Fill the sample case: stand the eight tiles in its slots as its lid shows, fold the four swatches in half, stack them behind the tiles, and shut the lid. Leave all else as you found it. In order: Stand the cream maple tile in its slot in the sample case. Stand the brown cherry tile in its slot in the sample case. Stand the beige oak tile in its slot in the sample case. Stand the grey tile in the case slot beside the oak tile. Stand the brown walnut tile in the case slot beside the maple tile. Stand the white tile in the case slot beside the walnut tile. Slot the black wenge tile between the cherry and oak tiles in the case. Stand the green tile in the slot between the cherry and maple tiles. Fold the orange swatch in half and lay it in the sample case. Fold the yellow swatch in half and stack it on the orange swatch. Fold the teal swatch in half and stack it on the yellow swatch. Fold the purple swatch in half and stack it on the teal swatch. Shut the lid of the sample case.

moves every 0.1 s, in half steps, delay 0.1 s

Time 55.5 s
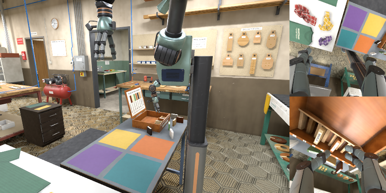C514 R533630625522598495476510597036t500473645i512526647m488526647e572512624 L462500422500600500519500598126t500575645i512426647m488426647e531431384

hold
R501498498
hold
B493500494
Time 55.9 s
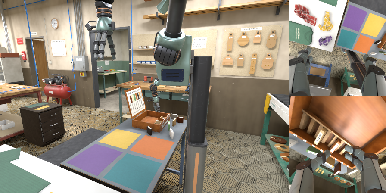C514 R532629624520598495475510596036t500473645i512526647m488526647e571510625 L462500422500600500519500598126t500575645i512426647m488426647e531431384

B480498484
B464497471
B451496461
R517496499499500502500 B442497454
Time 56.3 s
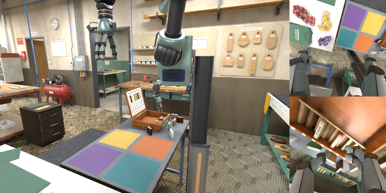C514 R548630624520598494481510598036t500473645i512526647m488526647e592509622 L466500426501600500525500597126t500575645i512426647m488426647e537432384

B437497451
B440497452
B445497456
B457497464
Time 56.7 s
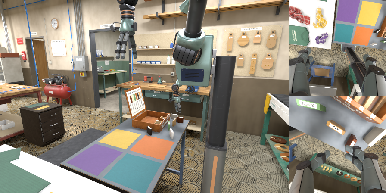C514 R595630620518598491494510599036t500473645i512526647m488526647e635511611 L488499434499600500538500593126t500575645i512426647m488426647e547431384

B470498475
B488499489
hold
hold
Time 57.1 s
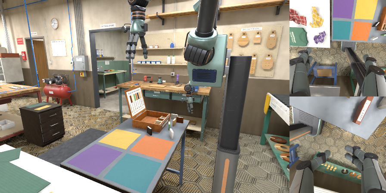C514 R613629615517598490500510599036t500473645i512526647m488526647e649511606 L494499437500600500543500590126t500575645i512426647m488426647e550431384

hold
hold
hold
hold
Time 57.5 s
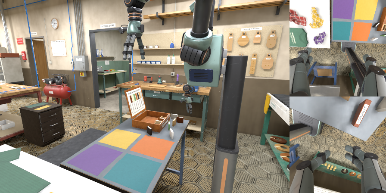C514 R610630616518598490500510599036t500473645i512526647m488526647e648511606 L491500438500600500543500590126t500575645i512426647m488426647e550431384

hold
hold
hold
hold
